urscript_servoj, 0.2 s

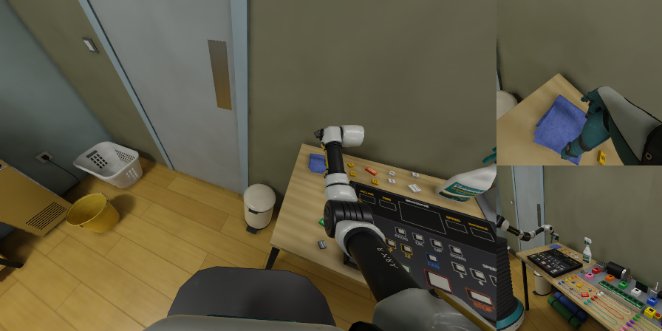R joints 47 9 55 2 -65 7, 673 -337 81, 0 0 -100, 98 -21 0, 70, tips 15 -12 123, 15 104 124, 6 44 75, -10 40 67, -21 39 60. Torso joints 399. Base. Camera 78 0 649, 66 4 -75, 5 -100 0
servoj([0.8232, 0.1626, 0.9681, 0.0404, -1.1389, 0.1225])
rq_move(69)
set_thumb([0.015, -0.012, 0.123])
set_index([0.015, 0.104, 0.124])
set_middle([0.006, 0.044, 0.075])
set_ring([-0.010, 0.040, 0.067])
set_little([-0.021, 0.039, 0.060])
set_torso([0.399])
set_base([0.000, 0.000, 0.0000])

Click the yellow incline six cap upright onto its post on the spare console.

servoj([0.7916, 0.2304, 0.9799, 0.0985, -1.1253, 0.1145])
rq_move(127)
set_thumb([0.015, 0.006, 0.124])
set_index([0.015, 0.091, 0.125])
set_middle([0.007, 0.044, 0.074])
set_ring([-0.010, 0.041, 0.067])
set_base([0.000, 0.000, 0.0003])
